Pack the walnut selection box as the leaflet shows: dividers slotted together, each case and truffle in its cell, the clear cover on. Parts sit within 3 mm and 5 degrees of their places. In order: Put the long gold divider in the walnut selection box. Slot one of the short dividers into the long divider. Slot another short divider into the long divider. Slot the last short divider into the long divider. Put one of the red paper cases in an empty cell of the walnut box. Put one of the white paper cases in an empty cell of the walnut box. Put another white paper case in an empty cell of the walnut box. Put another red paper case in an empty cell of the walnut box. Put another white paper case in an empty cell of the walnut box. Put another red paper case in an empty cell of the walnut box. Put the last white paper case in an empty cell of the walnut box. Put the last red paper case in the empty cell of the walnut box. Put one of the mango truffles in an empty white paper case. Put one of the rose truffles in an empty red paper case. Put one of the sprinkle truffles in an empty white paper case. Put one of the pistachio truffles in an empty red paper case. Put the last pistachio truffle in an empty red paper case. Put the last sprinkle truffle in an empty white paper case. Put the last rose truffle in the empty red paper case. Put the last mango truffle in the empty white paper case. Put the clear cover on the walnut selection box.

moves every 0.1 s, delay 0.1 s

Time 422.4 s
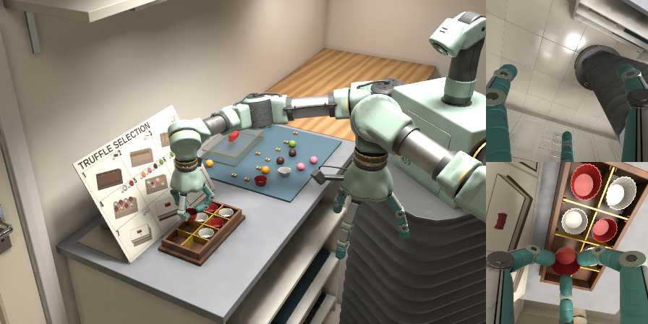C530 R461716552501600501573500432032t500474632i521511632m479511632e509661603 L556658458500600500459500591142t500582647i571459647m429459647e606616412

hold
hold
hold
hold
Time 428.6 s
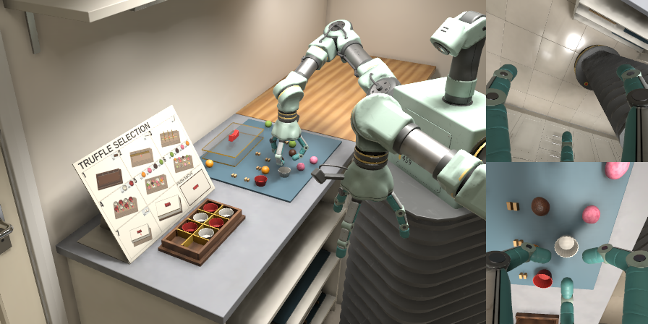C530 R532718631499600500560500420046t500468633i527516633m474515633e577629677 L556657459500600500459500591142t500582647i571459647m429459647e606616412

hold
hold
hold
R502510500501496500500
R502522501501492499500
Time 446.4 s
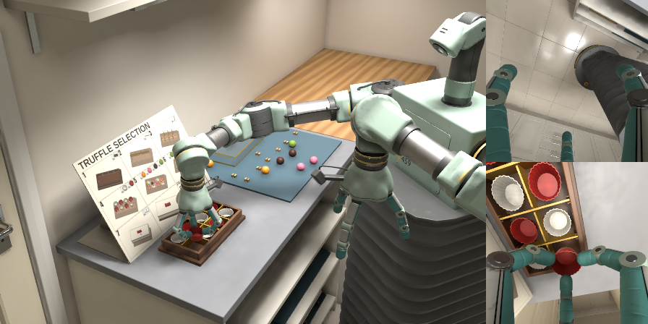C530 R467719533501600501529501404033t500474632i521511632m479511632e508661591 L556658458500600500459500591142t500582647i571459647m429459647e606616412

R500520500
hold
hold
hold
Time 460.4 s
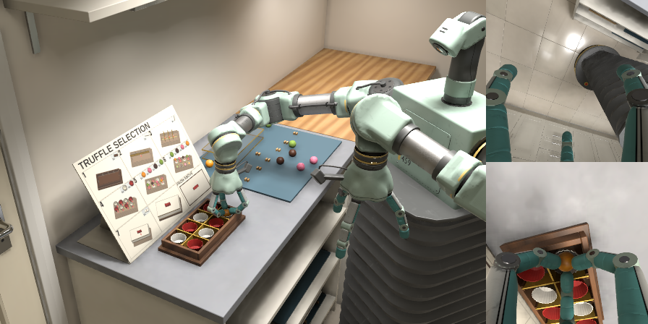C530 R486727569500600500529500404016t500483630i513508630m486508630e520670630 L556658459500600500459500591142t500582647i571459647m429459647e606616412

Ri505503503m496502503
hold
hold
R504485503500499500500t500498500i503501501m498502501
R508472509500497500500t500496500i505503501m495503500
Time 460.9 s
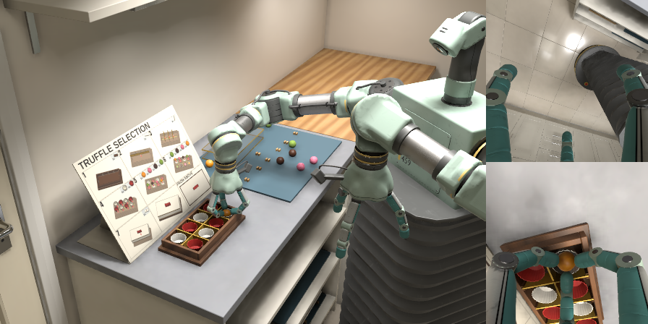C530 R486726569500600500529500404024t500480632i517510632m483510632e520670631 L556658459500600500459500591142t500582647i571459647m429459647e606616412

R521467523500494500500t500494500i506503500m494504500
R534473538500492500500m496502500
R544483550500490500500i502501500
R549490556500489500500
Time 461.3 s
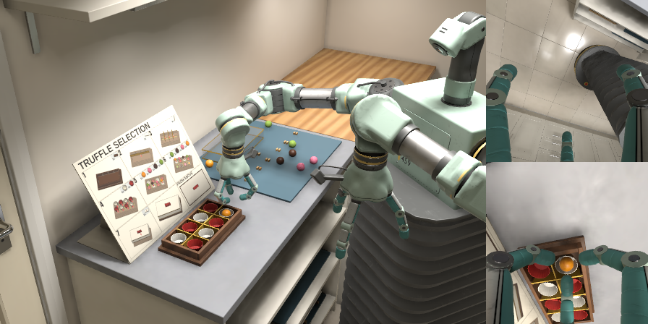C530 R493717577500600500535500406036t500474632i523513632m477513633e523665638 L556658459500600500459500591142t500582647i571459647m429459647e606616412

R550494557500488500500
R550497556500488499500
R549498556500488499500
R549498556500489499500
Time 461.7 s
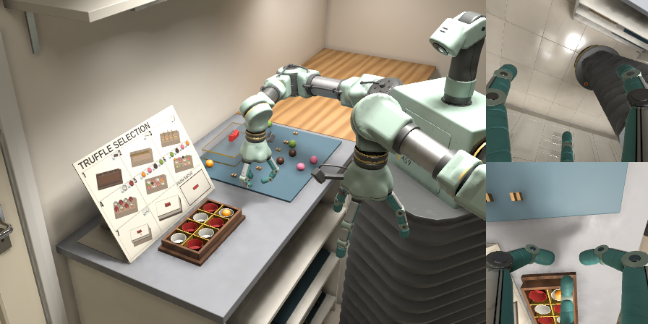C530 R509716596499600500547500412037t500473632i523513633m477513633e538658657 L556657459500600500459500591142t500582647i571459647m429459647e606616412

R550498556500489500500
R550498556500489500500
R550499556501488500500e567450528
R550500555500488500500e570452521
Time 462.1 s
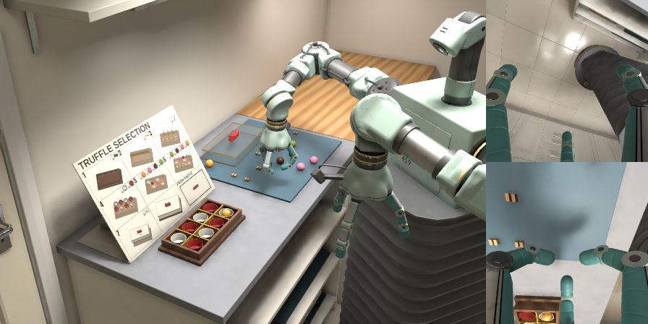C530 R525716615499600500558500419037t500473632i523513633m477513633e559644672 L556658459500600500459500591142t500582647i571459647m429459647e606616412

R549501554500489500500
R547503552500490499500
R541507545500491500500
R533510536500492500500
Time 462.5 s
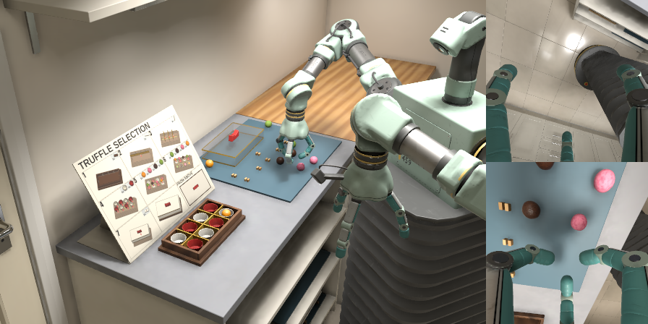C530 R540717633500600500568500427037t500473632i523513633m477513633e582629678 L556658459500600500459500591142t500582647i571459647m429459647e606616412

R521508522
R510504511
hold
hold
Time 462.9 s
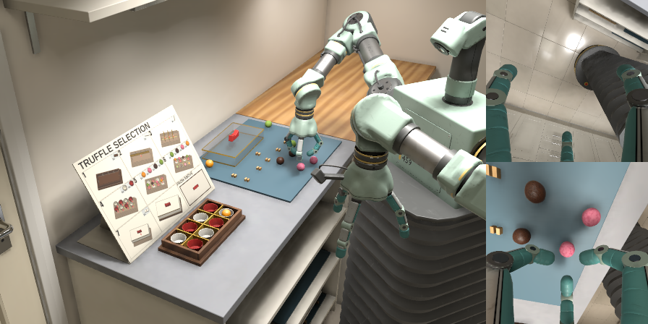C530 R546720640499600500572500431037t500473632i523513633m477513633e592622678 L556658459500600500459500591142t500582647i571459647m429459647e606616413

hold
hold
R502510500500495500500
R503521500500491500500
R502528500500491500500
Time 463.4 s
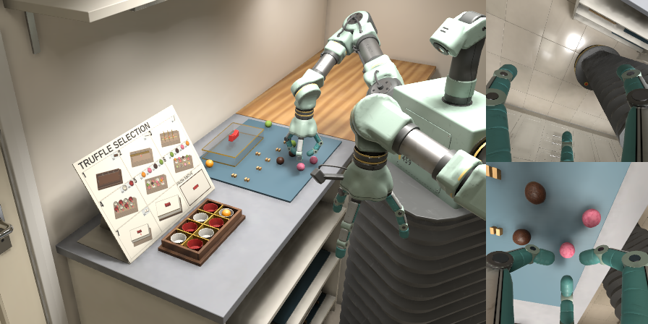C530 R547720641500600500573500432037t500473632i523513633m477513633e592622678 L556658459500600500459500591142t500582647i571459647m429459647e606616413

R501526500
R501517500501498500500
hold
R502501499
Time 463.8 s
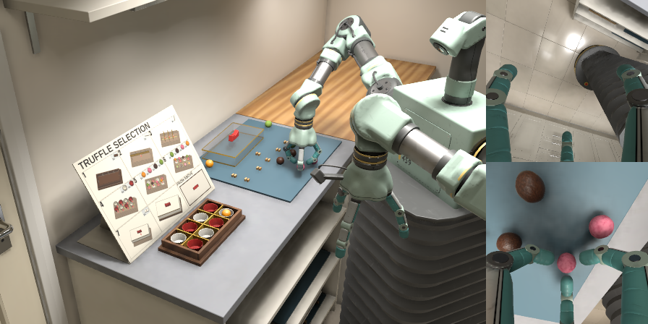C530 R547729641500600500578500437037t500473632i523513633m477513633e587626678 L556658459500600500459500591142t500582647i571459647m429459647e606616413

Rt500505500i496498500m504498500
Rt500506500
Ri496498500m504498500
Rt500503500i496497500m504498500
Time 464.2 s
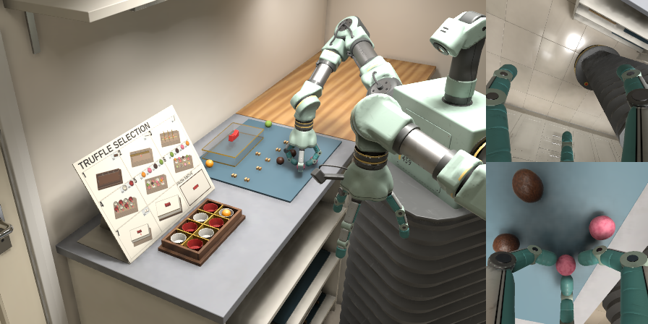C530 R547730641500600501578500438031t500477632i521512633m480512633e586627678 L556658459500600500459500591142t500582647i571459647m429459647e606616413

Rt500503500i496497500m504498500
Ri496497500m504497500
Rt500503500i495498500m504497500
Rt500499500i499500500m501499500
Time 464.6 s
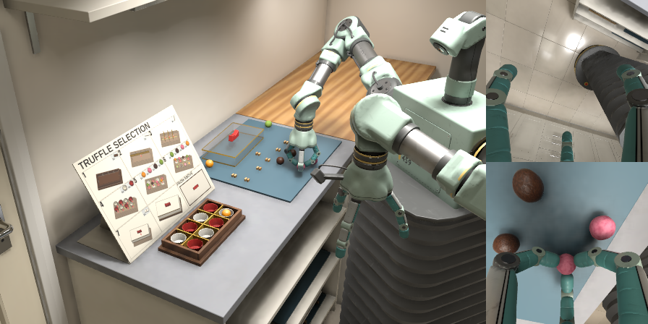C530 R547730641500600501578500438022t500481633i516509633m483510633e586627678 L556658459500600500459500591142t500582647i571459647m429459647e606616413

Rt500501499i497499498m503498498
Rt500504497i495497496m506497495
Rt500505497i493496495m508496495
Rm507496495
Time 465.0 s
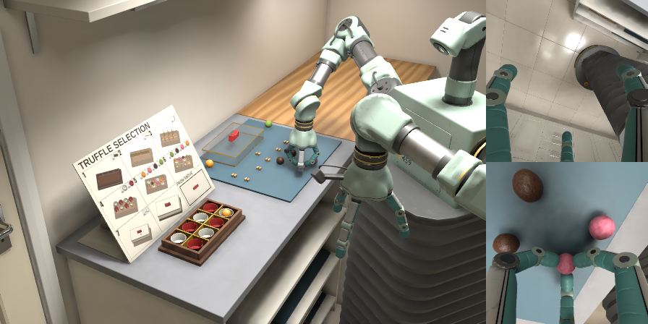C530 R547730641500600501578500438021t500480633i515508633m484509633e586627678 L556658459500600500459500591142t500582647i571459647m429459647e606616413

Rt500503498i495498497m504497497
hold
hold
hold
hold
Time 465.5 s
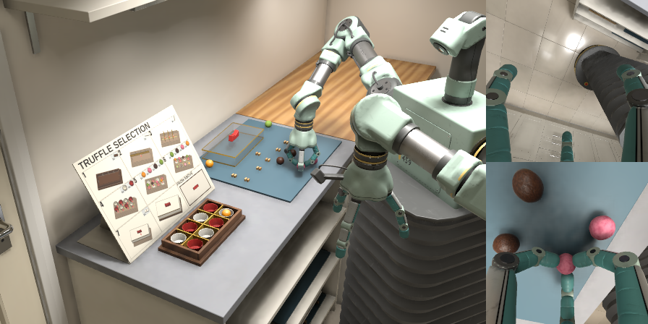C530 R547730641500600501578500438020t500480632i516508633m485509632e586627678 L556658459500600500459500591142t500582647i571459647m429459647e606616413

R501499499
hold
Rm503496498
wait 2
R501492499
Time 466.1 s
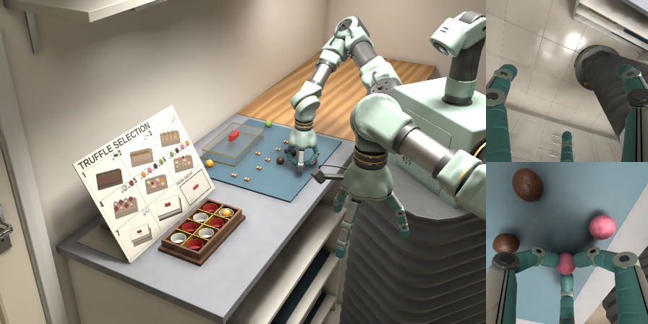C530 R547730640500600501578500438020t500480632i516508632m484509632e586627678 L556658459500600500459500591142t500582647i571459647m429459647e606616413

R501484499
R501473499
R502468500
R502474500
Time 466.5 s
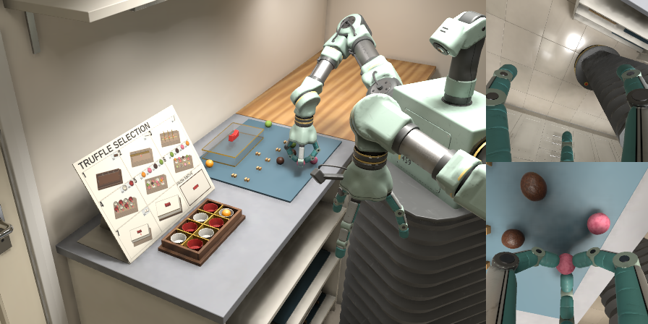C530 R547725640500600501578500438020t500480632i516508632m484509632e588625678 L556658459500600500459500591142t500582647i571459647m429459647e606616413

hold
hold
hold
hold
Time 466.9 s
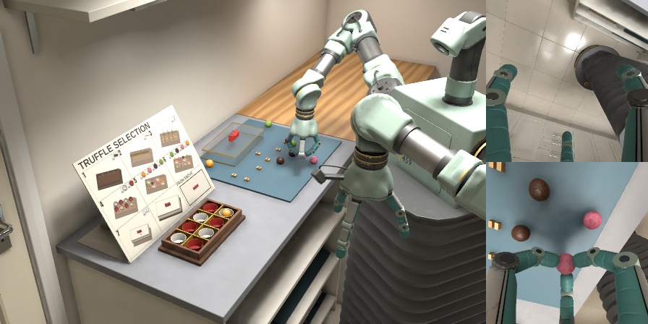C530 R547720640500600501578500438020t500480632i516508632m484509632e592621678 L556658459500600500459500591142t500582647i571459647m429459647e606616413

R492493489500502500500
R483487477500505500500
R471486461500508500500
R463489452500510500500
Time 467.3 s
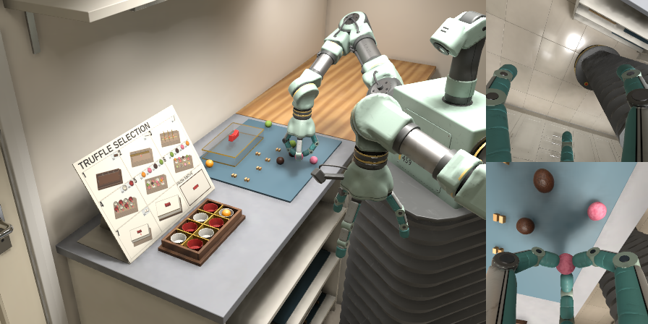C530 R543718636500600501576500435020t500480632i516508632m484509632e589623678 L556657459500600500459500591142t500582647i571459647m429459647e606616413

R457492445500511500500
R455494443500512500500
R455495442499512500500
R455496442499512501500
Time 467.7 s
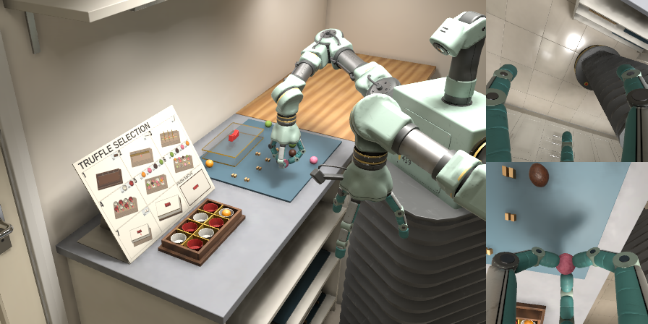C530 R529716619501600501567500426020t500480632i516508632m484509632e569635676 L556658459500600500459500591142t500582647i571459647m429459647e606616413

R455496442500512501500
R455497442500512501500e434548455
R456497442500512500500
R455497442500511500500
